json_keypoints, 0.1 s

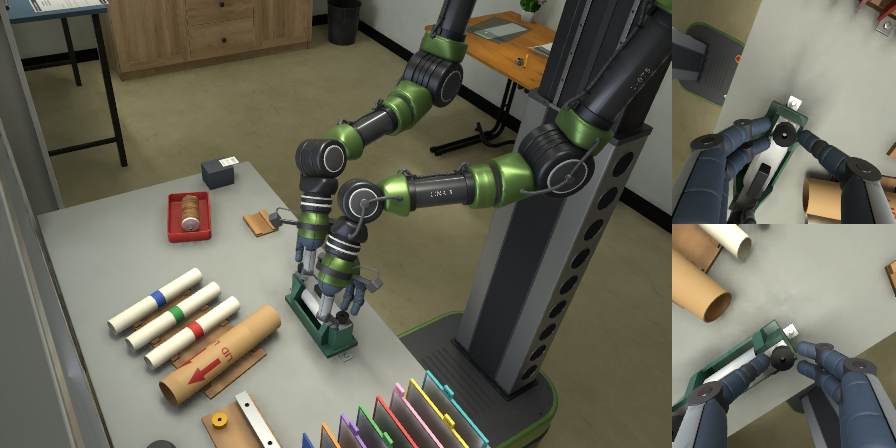R 554 -75 98, 5 -13 -99, -48 -87 8, 29, tips 0 -24 145, 12 22 146, -12 21 146. L 558 76 99, -11 6 -99, 93 35 -8, 29, tips 0 24 145, 12 -23 146, -12 -22 146. Base. Camera 1002 670 921, -44 -64 -63, -85 52 7
{"right": {"points": [547.6, -59.6, 216.6, 565.6, -53.3, 95.6, 542.2, -95.9, 99.8], "thumb": [0.0, -24.1, 145.1], "index": [11.5, 22.3, 146.4], "middle": [-11.5, 21.2, 146.1]}, "left": {"points": [570.8, 68.0, 217.8, 580.8, 84.3, 96.9, 535.2, 67.0, 100.7], "thumb": [0.0, 23.8, 144.7], "index": [11.5, -22.9, 146.5], "middle": [-11.5, -21.6, 146.2]}, "base": [0.0, 0.0, 0.000]}

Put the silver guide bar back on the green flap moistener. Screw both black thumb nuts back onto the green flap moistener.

{"right": {"points": [541.8, -67.2, 216.9, 551.3, -49.9, 95.9, 558.3, -99.6, 99.9], "thumb": [0.0, -24.8, 145.1], "index": [11.5, 23.9, 146.4], "middle": [-11.5, 22.2, 146.0]}, "left": {"points": [574.3, 77.2, 217.3, 571.7, 97.6, 96.4, 544.8, 55.1, 100.3], "thumb": [0.0, 24.3, 145.7], "index": [11.5, -23.1, 146.5], "middle": [-11.5, -22.8, 146.1]}, "base": [0.2, -0.1, 0.000]}
